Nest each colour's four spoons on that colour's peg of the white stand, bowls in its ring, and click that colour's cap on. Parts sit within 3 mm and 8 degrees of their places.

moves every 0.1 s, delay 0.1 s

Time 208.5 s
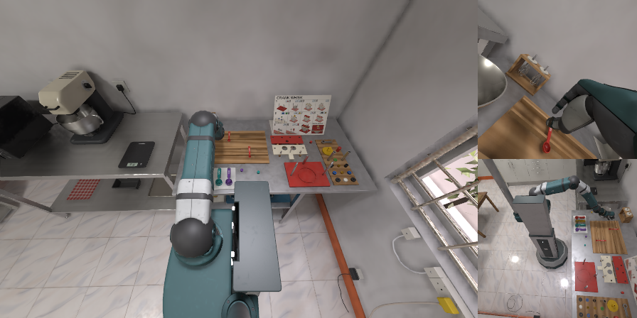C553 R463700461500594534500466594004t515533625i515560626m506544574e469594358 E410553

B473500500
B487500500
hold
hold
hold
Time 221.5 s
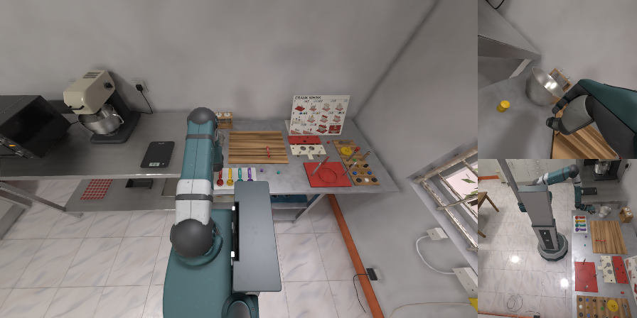C553 R464713421500591542500458591004t515533624i516560626m507544574e467590357 E410553

hold
R500500500 B495500500
B485500500
B475500500
B465500500
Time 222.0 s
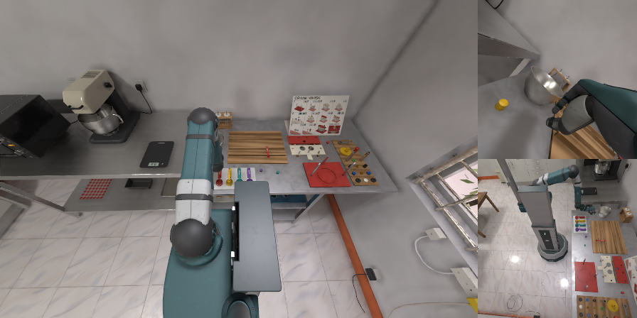C553 R464713421501591542500458591004t515533624i516560626m507544574e470590357 E410553

B456500500
B448500500
B442500500
B438500500
B434500501
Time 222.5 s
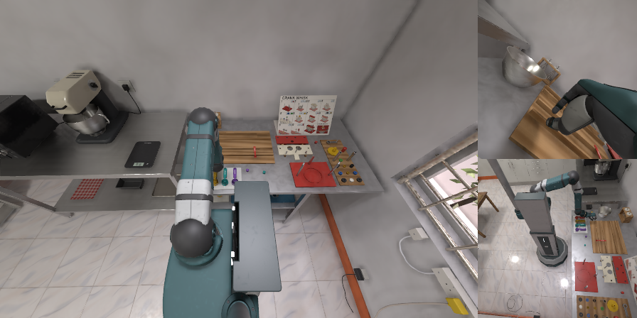C553 R464713421500591542500458591004t515533624i516560626m507544574e471590357 E410553

B433500501
B433500500
B435500500
B439500500
B444500500
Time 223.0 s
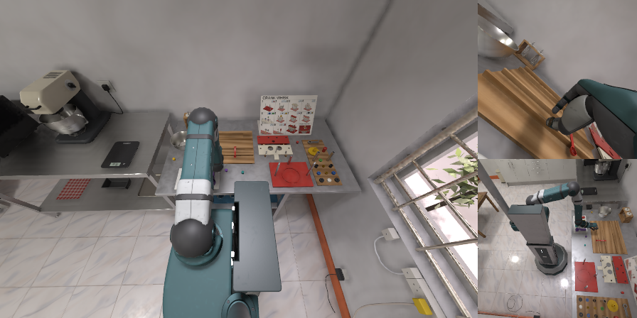C553 R464713421500591542500458591004t515533624i516560626m507544574e470590357 E410553

B451500500
B459500500
B468500500
B477500500
B488500500
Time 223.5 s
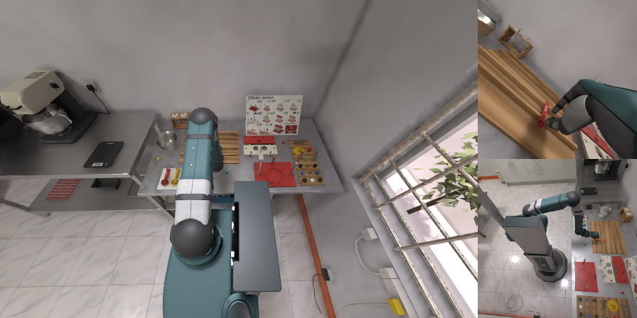C553 R463713421500591542500458591004t515533624i516560626m507544574e467590357 E410553

hold
hold
hold
hold
R496509500500500501500
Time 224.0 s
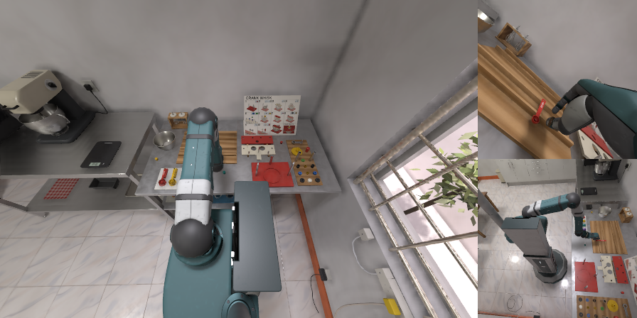C553 R464713421500591542500458591004t515533624i516560626m507544574e467590357 E410553

R491518500500499502500
R491518500
R493514500500499501500
R496511500
R498509500
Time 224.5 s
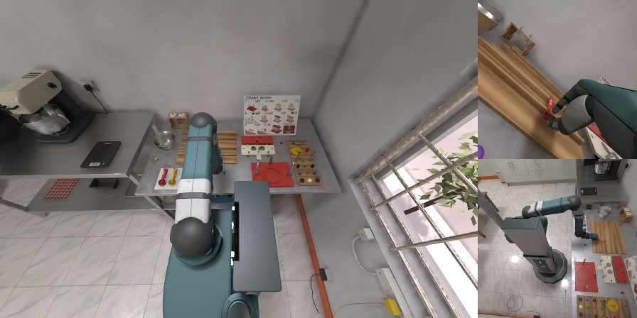C553 R460721421498591542500458591004t515533624i516560626m507544574e465598359 E410553

R499507500
R500506500
R500505499
R500504499
R500502500
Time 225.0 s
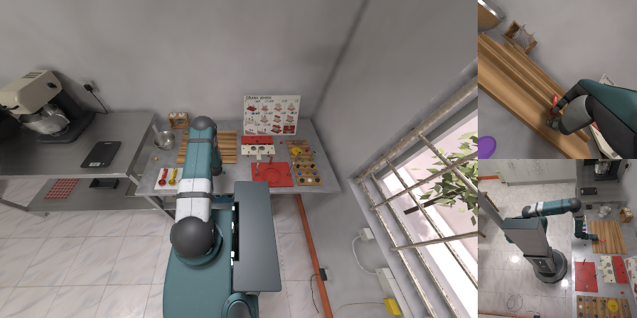C553 R460724421498591542500458591004t515533624i516560626m507544574e465601360 E410553

hold
hold
R500499502t500505500i501495500
R500498504
Ri501494500
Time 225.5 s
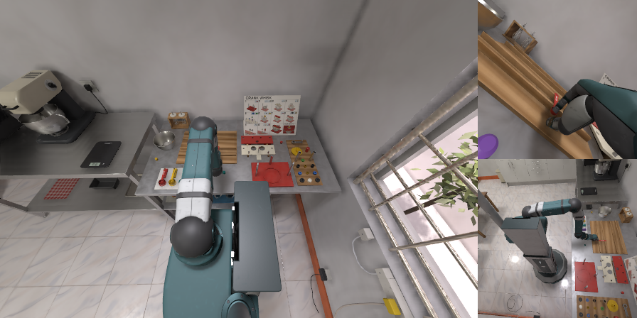C553 R460724422498591542500458591001t515535624i516559626m507544574e465601360 E410553

Rt499504500i500494500
Rt499504500i500495499
Ri500496499
Rt500501499
Rt501505498i501493498m500500499
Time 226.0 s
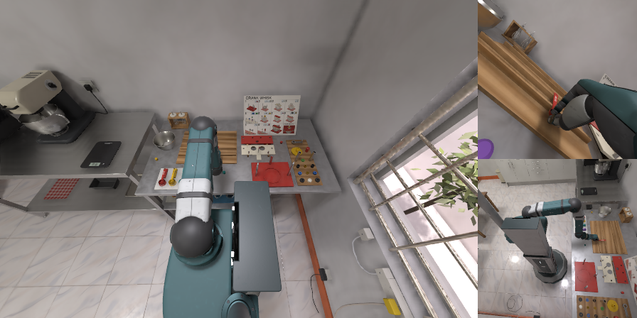C553 R460724422498591542500458591000t515539625i516553626m507544574e465601360 E410553

Rt502510496i502488496m500500497
Rt502513496i503486495
Rm500500497
Rm500500497
Rm500500497
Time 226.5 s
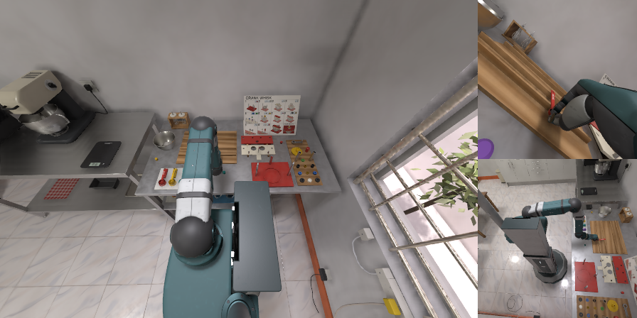C553 R460724422498591542500458591000t515541624i519551626m507544570e465601360 E410553

Rm500500497
hold
Rt503511496m500500497
hold
hold
